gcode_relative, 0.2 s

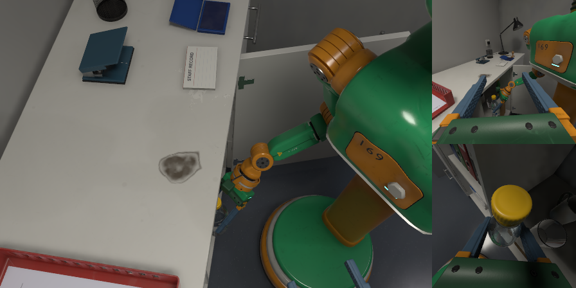R 327 -204 135, 69 4 -72, 5 -100 -2, 58. L 313 66 535, -30 -95 -7, -95 30 6, 80. Camera 480 46 1113, -27 -38 -89, -81 59 -1

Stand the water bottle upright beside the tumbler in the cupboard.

T1 G91 G1 X36.7 Y-13.7 Z-12.5 A0.2 B0.1 C-4.4 S53.7
T2 G91 G1 X0.0 Y0.4 Z0.0
